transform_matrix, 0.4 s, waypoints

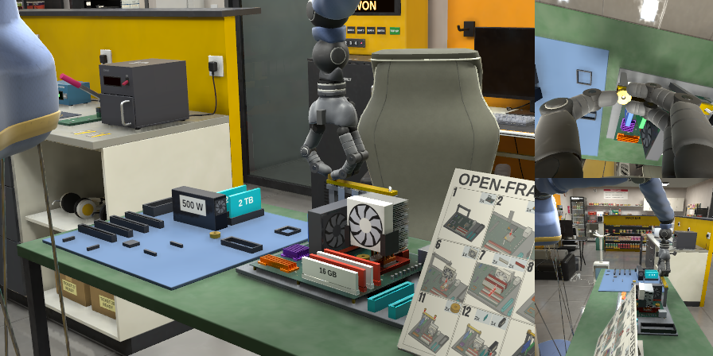R 728 -473 150, -1 -1 -100, -32 -95 1, 11, tips 0 -20 158, 15 13 161, -15 15 160. Base. Camera -961 -948 577, 91 34 -24, 34 -94 -4
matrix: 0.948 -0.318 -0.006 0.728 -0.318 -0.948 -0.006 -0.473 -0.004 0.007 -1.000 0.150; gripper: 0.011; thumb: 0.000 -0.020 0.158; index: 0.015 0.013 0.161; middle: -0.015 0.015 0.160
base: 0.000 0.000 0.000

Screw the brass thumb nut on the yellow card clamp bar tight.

matrix: 0.427 -0.904 -0.004 0.729 -0.904 -0.427 -0.005 -0.472 0.003 0.006 -1.000 0.149; gripper: 0.000; thumb: 0.000 0.001 0.145; index: 0.015 -0.005 0.149; middle: -0.015 -0.005 0.148
base: 0.000 0.000 0.001
